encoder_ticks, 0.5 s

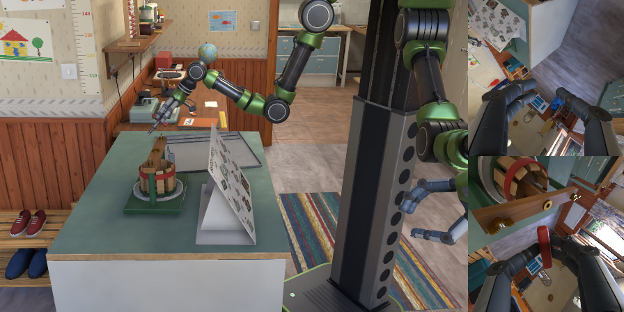R joints 33 13 108 3 -86 -82, 620 -439 277, 78 29 -56, 15 77 62, 10, tips 0 -15 144, 12 11 146, -12 12 146. L joints 53 48 74 25 -103 -132, 569 628 392, 38 -66 -64, 30 75 -59, 30, tips 0 24 145, 12 -23 147, -12 -23 147. Torso joints 714. Base. Camera 1191 1014 790, -49 -78 -39, -85 52 2
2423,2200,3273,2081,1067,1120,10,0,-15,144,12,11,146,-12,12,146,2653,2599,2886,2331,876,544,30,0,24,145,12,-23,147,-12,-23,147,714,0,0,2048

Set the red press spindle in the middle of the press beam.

2336,2330,3188,2011,1031,659,0,0,9,132,12,-10,136,-12,-8,136,2653,2599,2886,2332,876,544,30,0,24,145,12,-23,146,-12,-22,146,714,0,0,2048
